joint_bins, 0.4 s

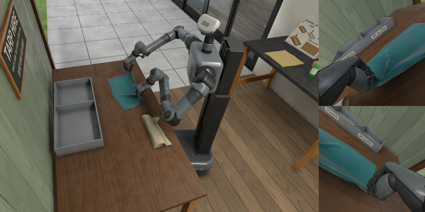R joints 27 82 -44 115 61 -41 30, 569 -305 66, -1 4 -100, 95 31 0, 0, tips 16 36 124, 24 49 125, 6 53 125, -13 47 121. L joints 37 32 -66 124 10 -106 96, 461 14 65, 0 -3 -100, -95 -31 1, 0, tips 16 -38 124, 24 -52 125, 6 -50 123, -13 -47 121. Torso joints 624. Base. Camera 437 1238 1129, -7 -72 -69, -100 3 7

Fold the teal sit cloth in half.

97 142 128 140 105 154 142 0 128 128 128 128 128 128 128 128 128 128 128 128 118 123 103 129 108 128 146 0 128 128 128 128 128 128 128 128 128 128 128 128 128 128 128 128
